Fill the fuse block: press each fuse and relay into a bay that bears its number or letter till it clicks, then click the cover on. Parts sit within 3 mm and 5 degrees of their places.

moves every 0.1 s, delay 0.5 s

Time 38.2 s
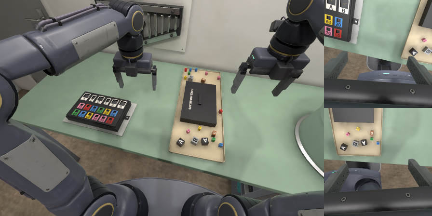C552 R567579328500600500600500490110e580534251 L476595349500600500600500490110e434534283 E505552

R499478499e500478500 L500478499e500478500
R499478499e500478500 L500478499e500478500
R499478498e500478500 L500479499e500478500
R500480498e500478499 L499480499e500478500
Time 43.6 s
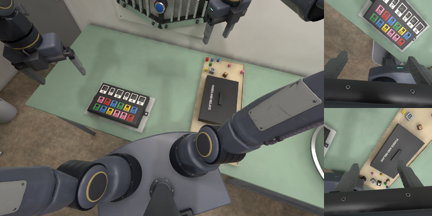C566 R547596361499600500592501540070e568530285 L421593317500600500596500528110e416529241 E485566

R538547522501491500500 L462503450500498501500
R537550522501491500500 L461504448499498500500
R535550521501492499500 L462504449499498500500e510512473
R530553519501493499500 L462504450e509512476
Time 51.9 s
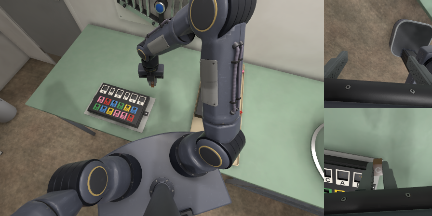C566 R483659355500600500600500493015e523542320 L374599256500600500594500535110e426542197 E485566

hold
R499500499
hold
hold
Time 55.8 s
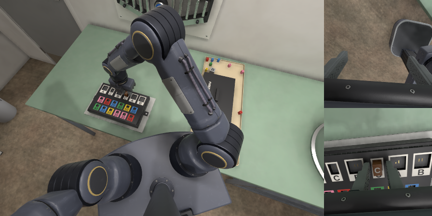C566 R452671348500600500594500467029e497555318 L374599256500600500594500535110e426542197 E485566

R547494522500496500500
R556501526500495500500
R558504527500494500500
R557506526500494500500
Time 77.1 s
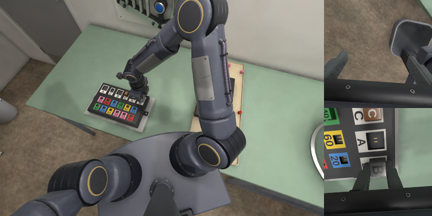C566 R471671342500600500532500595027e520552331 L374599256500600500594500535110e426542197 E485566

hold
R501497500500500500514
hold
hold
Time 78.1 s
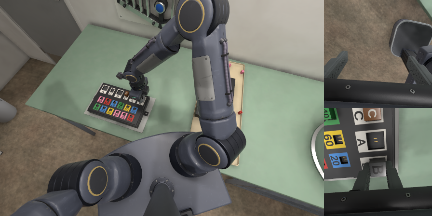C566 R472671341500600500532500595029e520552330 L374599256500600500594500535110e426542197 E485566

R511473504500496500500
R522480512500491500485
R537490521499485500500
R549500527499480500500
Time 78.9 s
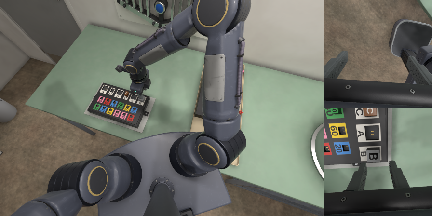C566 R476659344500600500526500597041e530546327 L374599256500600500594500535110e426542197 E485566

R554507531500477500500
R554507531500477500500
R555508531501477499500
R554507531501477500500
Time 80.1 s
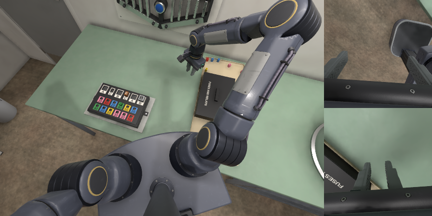C566 R540667381500600499437500578026e574558331 L374599256500600500594500535110e426542197 E485566

R507504504
hold
hold
R500505499
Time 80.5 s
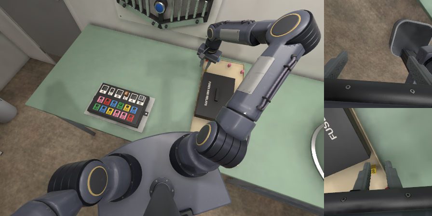C566 R561670393500600499417501555026e583568332 L374599256500600500594500535110e426542196 E485566

R500512499500501500500
R500516499
R500515499
R500510499
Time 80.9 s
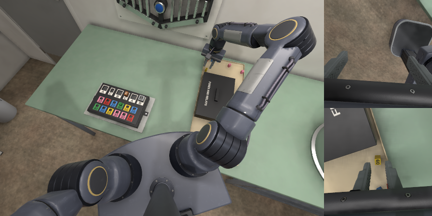C566 R566673396500600500413500549026e585572333 L374599256500600500594500535110e426542196 E485566

R501506499
hold
hold
hold
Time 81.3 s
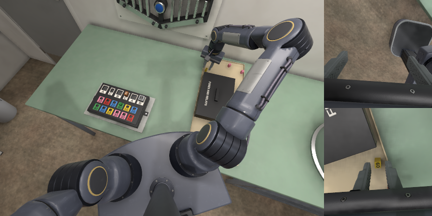C566 R566677396500600500414500550026e585574335 L374599256500600500594500535110e426542196 E485566

R499499499500500500474
hold
R500499499
hold
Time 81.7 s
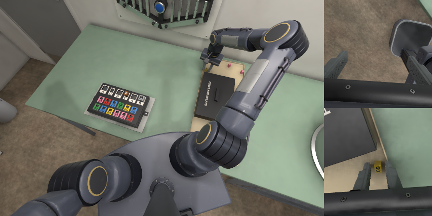C566 R566681396500600500414500550026e585576336 L374599256500600500594500535110e426542196 E485566

hold
hold
R500491499
R500477499
R495463497501502500500
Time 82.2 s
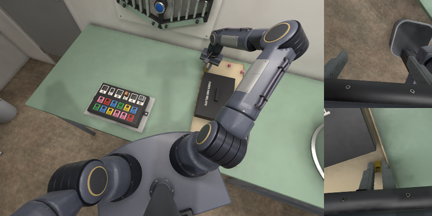C566 R566681396500600500414500550012e585576336 L374599256500600500594500535110e426542196 E485566

R487453492500505500500
R474458484500509500500
R459472475500514500500
R449487469500517500500
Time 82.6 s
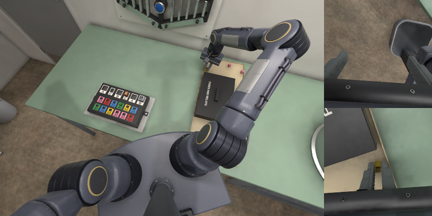C566 R566678396500600500414500550011e585575335 L374599256500600500594500535110e426542196 E485566

R445495467499519500500e481482497
R444498466499520501500
R444500466500520501500
R444500466500520500500
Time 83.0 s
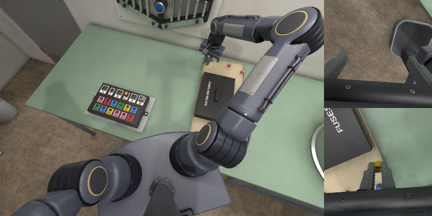C566 R558662392500600500419500558011e582564330 L374599256500600500594500535110e426542197 E485566

R445499467500520500500
R444499467500520500500
R445499467500520500500
R444499466499520501500
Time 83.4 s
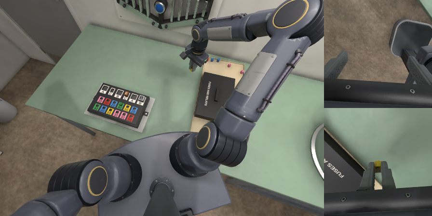C566 R536660379500600500437500578011e574555328 L374599256500600500594500535110e426542196 E485566

R445500466499520501500
R446500467500519500500
R445499467500519500500
R444499466500520501500
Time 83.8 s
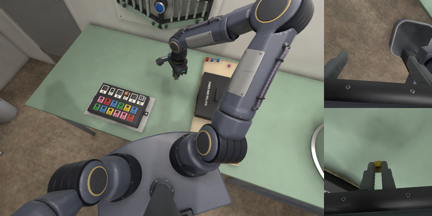C566 R513660365501600500461500592011e561550329 L374599256500600500594500535110e426542197 E485566

R445500467500520501500
R445500466500520500500
R446502467500520500500e453506492
R453507471500517501500
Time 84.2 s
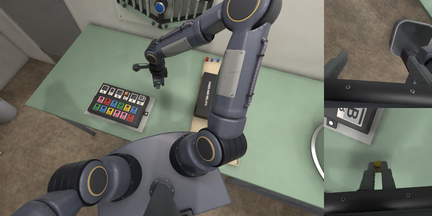C566 R490660352501600500488500599011e545548330 L374599256500600500594500535110e426542197 E485566

R465514478500513501500
R479516487500508501500
R492515494
R499510499
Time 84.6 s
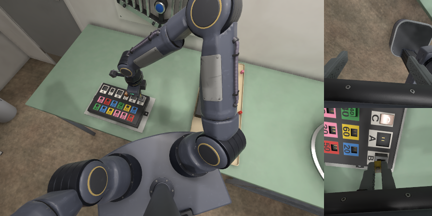C566 R467660338501600500516500599011e525548328 L374599256500600500594500535110e426542197 E485566

R501504500500500500500
hold
hold
hold
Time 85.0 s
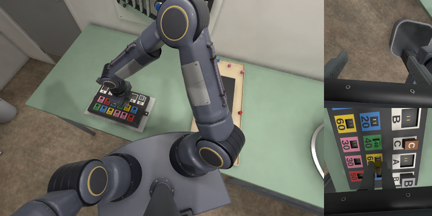C566 R454666330500600500532500595011e510552325 L374599256500600500594500535110e426542197 E485566

hold
R502499499
R503499500
hold
R502500500
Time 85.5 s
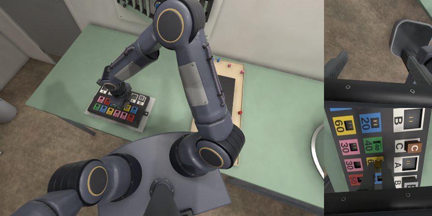C566 R453668330500600500532500595011e508553326 L374599256500600500594500535110e426542197 E485566

hold
hold
R501501499
R502502499
R502503500
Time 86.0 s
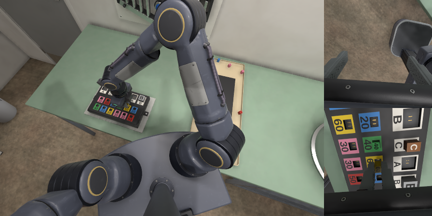C566 R454668330500600500532500595011e509553326 L374599256500600500594500535110e426542197 E485566

R501504500
R500508500
R502512499
R502514499
R502515499
R502515499
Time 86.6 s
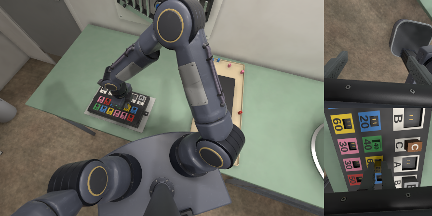C566 R454669330500600500532500595011e508554326 L374599256500600500594500535110e426542197 E485566

R502514499
R502507499
R502499499
R502498499
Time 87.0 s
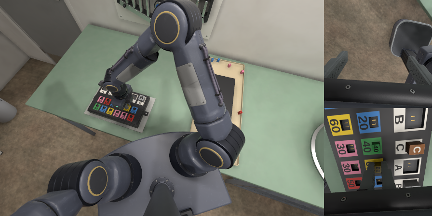C566 R454671331500600500532500595011e507555327 L374599256500600500594500535110e426542197 E485566

hold
hold
hold
R502498499500500500514
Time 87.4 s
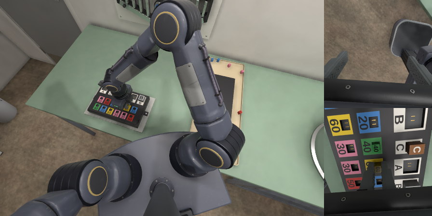C566 R454671331500600500532500595011e506555327 L374599256500600500594500535110e426542197 E485566

hold
hold
hold
hold
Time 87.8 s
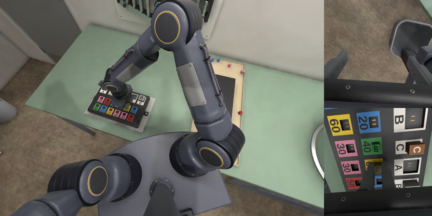C566 R454671330500600500532500595011e507555326 L374599256500600500594500535110e426542197 E485566

hold
R500497500
R500486499
R502473499
R509469500500499500500
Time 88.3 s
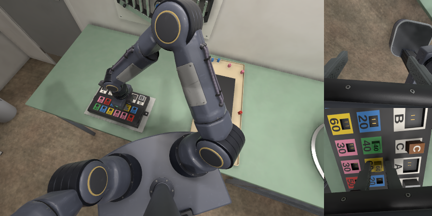C566 R454671330500600500532500595025e507555326 L374599256500600500594500535110e426542197 E485566

R519474501500498500500
R537484504500497500500
R553493505500495500500
R562500505500494500500
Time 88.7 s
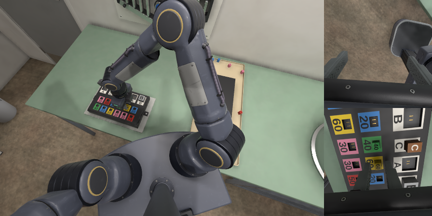C566 R454667330500600500532500595025e508554326 L374599256500600500594500535110e426542197 E485566

R564502505500493500500
R563503505500494500500
R564504505500494500500
R565504505500494499500
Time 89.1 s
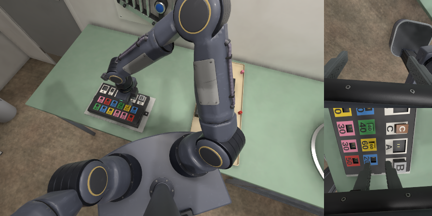C566 R464658331500600500529500596025e519546324 L374599256500600500594500535110e426542197 E485566

R565504504500493499500
R563504503500493500500
R564504501500493500500
R564504500500494500500
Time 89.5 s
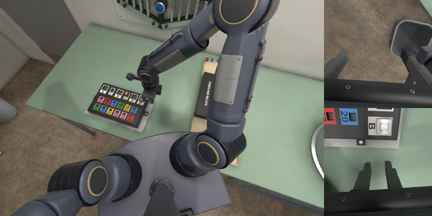C566 R490659334500600500520500598025e537541322 L374599256500600500594500535110e426542197 E485566

R563504499500494499500
R563504498500494499500
R564504497500493499500
R563504495500493500500
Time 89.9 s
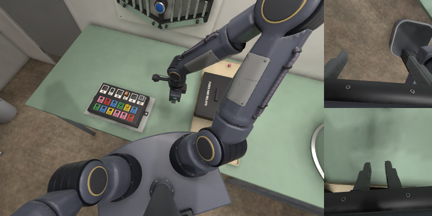C566 R516661335499600500510500600025e554538316 L374599256500600500594500535110e426542197 E485566

R564504494500493500500
R564504492500493499500
R564504491500493499500
R562503490500493500500
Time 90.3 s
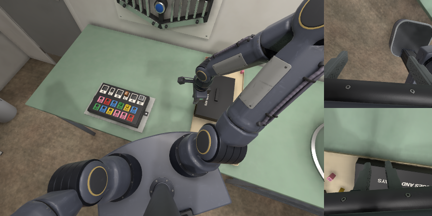C566 R542663335500600500502500600025e568537307 L374599256500600500594500535110e426542197 E485566

R563504488500493500500
R561507487500493499500
R556511487500494499500
R542516490500495499500
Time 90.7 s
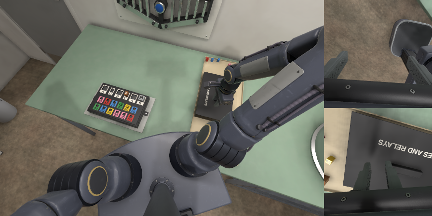C566 R568665332500600500492500600025e576537299 L374599256500600500594500535110e425542197 E485566

R525518493
R510512497
hold
hold
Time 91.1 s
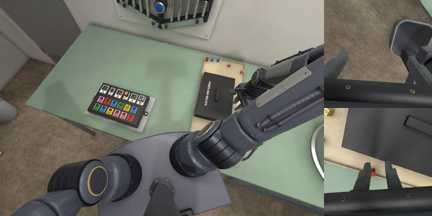C566 R593667328500600500483500599025e582538294 L374599256500600500594500535110e425542197 E485566

R499500500
R499501500
R499506501
R498512501500501500500
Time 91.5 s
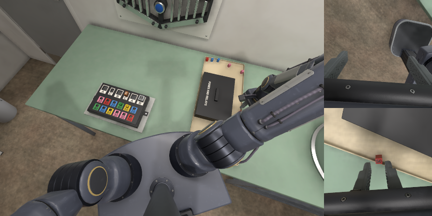C566 R603673325500600500480500598025e589543296 L374599256500600500594500535110e425542197 E485566

R499516501
R500515500
R500511500
R499506500
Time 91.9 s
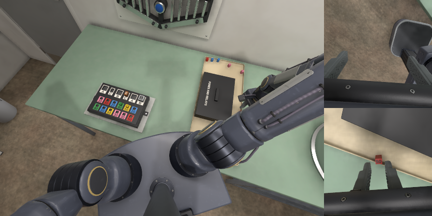C566 R603673325500600500480500598025e589543296 L374599256500600500594500535110e425542197 E485566

hold
hold
hold
hold
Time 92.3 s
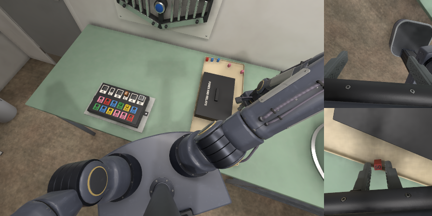C566 R602680326500600500481500598025e591547300 L374599256500600500594500535110e425542197 E485566

hold
R499500499
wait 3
R500500500500500500475
hold
hold
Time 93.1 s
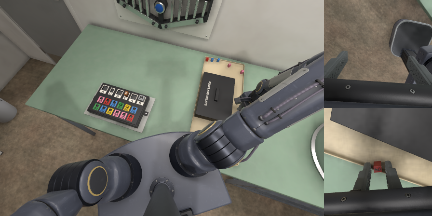C566 R602681326500600500481500598025e592548301 L374599256500600500594500535110e425542197 E485566

hold
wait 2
R499491499
R499477499
R495463501500502500500
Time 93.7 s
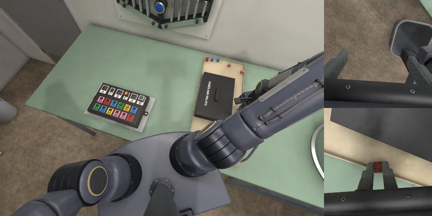C566 R602681326500600500481500598014e592548301 L374599256500600500594500535110e425542197 E485566

R486453504500506500500
R470456508500512500500
R452473511500519501500
R441489513500524501500
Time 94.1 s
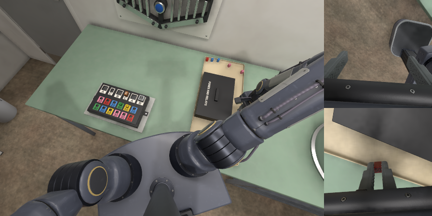C566 R602678325500600500481500598013e591548301 L374599256500600500594500535110e425542197 E485566

R437497513500526500500
R436499511500527500500
R434500509500528501500
R435500507500528501500e493503519
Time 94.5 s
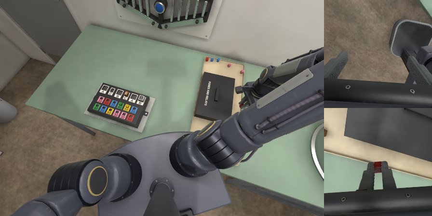C566 R594661328501600500493500600013e581537291 L374599256500600500594500535110e426542197 E485566

R435500504500528501500e491504523
R435500502500528501500
R435500499500528501500
R434501497500528500500
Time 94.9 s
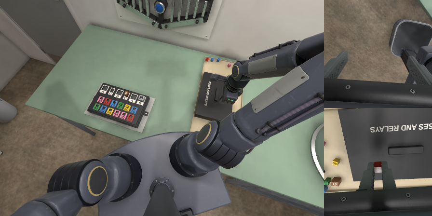C566 R568660333501600500529500596013e575534293 L374599256500600500594500535110e426542197 E485566

R435500495500528500500
R435500492500528501500
R435500489500529501500
R436500488501528501500
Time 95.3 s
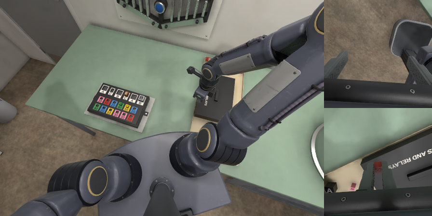C566 R541660334500600500563500577013e570535302 L374599256500600500594500535110e426542197 E485566

R435499486501528501500
R437499483500528501500
R438499482500527501500
R439501481500527501500
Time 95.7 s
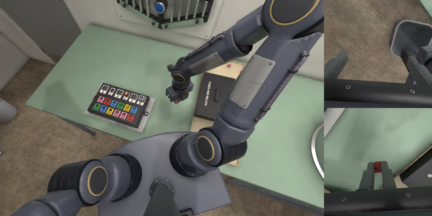C566 R514660332501600500588500548013e556537313 L374599256500600500594500535110e426542197 E485566

R438502480500527501500e450509493
R447507482500524501500
R459514486500518501500
R475517492500512501500
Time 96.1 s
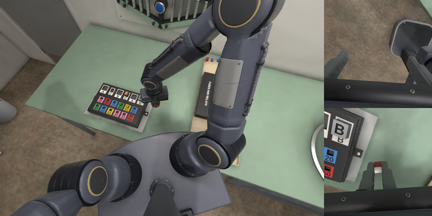C566 R488660326501600500600499510013e535538317 L374599256500600500594500535110e426542197 E485566

R490515497
R499510499
hold
hold
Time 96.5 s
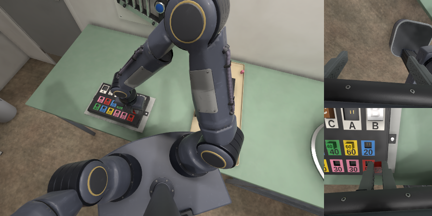C566 R464662318501600500597499475013e514541314 L374599256500600500594500535110e426542197 E485566

R501499500
hold
hold
hold
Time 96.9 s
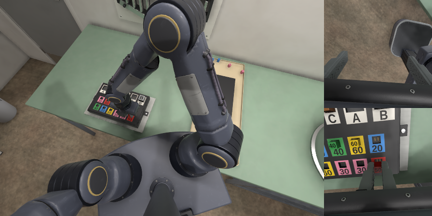C566 R459668317500600500595500468013e505545313 L374599256500600500594500535110e426542197 E485566

R502500500
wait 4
R502501500
R502503500
R502505500
R501508499
R501511499
R501514499
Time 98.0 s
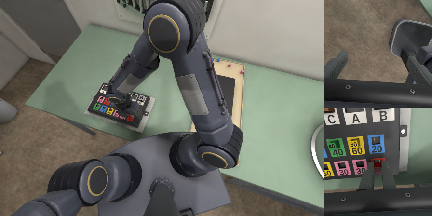C566 R460668317500600500595500468013e505545313 L374599256500600500594500535110e426542197 E485566

R501517500
R501515500
R501513500
R501505500
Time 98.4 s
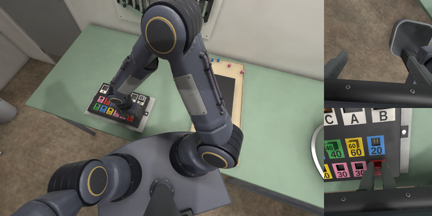C566 R460670317500600500595500468013e503546314 L374599256500600500594500535110e426542197 E485566

R502498499
R502496499
hold
hold
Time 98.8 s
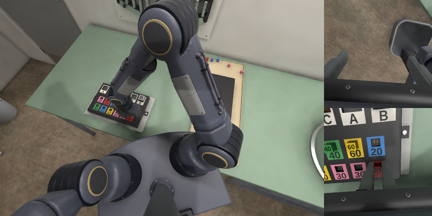C566 R459672318500600500595500468013e501547314 L374599256500600500594500535110e426542197 E485566

hold
R501496499500500500514
hold
hold
